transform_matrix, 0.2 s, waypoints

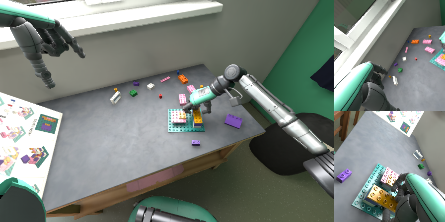R 529 -21 44, -2 -1 -100, -16 99 -1, 28, tips 16 17 107, 16 76 108, 7 43 74, -10 40 66, -22 40 59. L 379 300 351, 0 0 -100, -100 0 0, 66, tips 17 8 124, 15 -104 124, 7 -44 74, -10 -40 66, -21 -39 59. Base. Head 12 40. Camera 175 18 507, 59 16 -79, 20 -98 -5
right matrix: -0.987 -0.157 -0.021 0.529 -0.157 0.987 -0.014 -0.021 0.023 -0.011 -1.000 0.044; gripper: 0.028; thumb: 0.016 0.017 0.107; index: 0.016 0.076 0.108; middle: 0.007 0.043 0.074; ring: -0.010 0.040 0.066; little: -0.022 0.040 0.059
left matrix: -0.003 -1.000 -0.002 0.379 -1.000 0.003 -0.001 0.300 0.001 0.002 -1.000 0.351; gripper: 0.066; thumb: 0.017 0.008 0.124; index: 0.015 -0.104 0.124; middle: 0.007 -0.044 0.074; ring: -0.010 -0.040 0.066; little: -0.021 -0.039 0.059
base: 0.000 0.000 0.000
head: 0.210 0.697

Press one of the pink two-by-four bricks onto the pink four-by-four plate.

right thumb: 0.015 0.017 0.107
left matrix: -0.005 -1.000 -0.002 0.379 -1.000 0.005 -0.001 0.300 0.001 0.002 -1.000 0.351; gripper: 0.072; thumb: 0.015 0.013 0.123; index: 0.015 -0.105 0.124
